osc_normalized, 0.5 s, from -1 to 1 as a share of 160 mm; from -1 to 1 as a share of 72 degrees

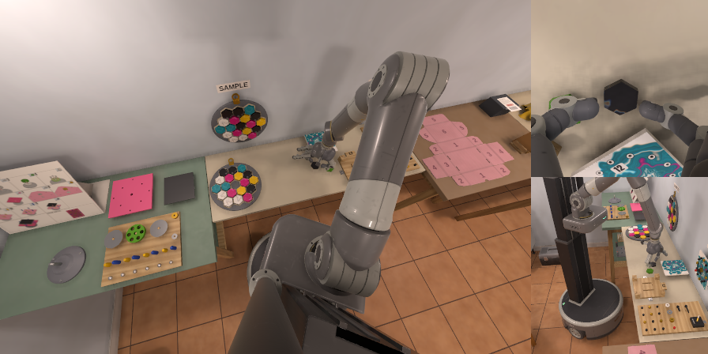R 558 66 20, 0 1 -100, 19 98 1, 47, tips 0 -36 158, 30 124 157, 0 34 160, -30 125 157. Base. Head 19 64. Camera -2 176 877, 41 14 -90, 32 -95 0

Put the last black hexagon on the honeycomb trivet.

[-0.016, 0.018, -0.054, 0.009, -0.004, 0.013, 0.59, 0.000, 0.050, 0.000, 0.000, 0.000, 0.000, 0.000, -0.054, -0.004, 0.000, 0.000, 0.000, 0.000, 0.000, 0.000, 0.000, 0.000]
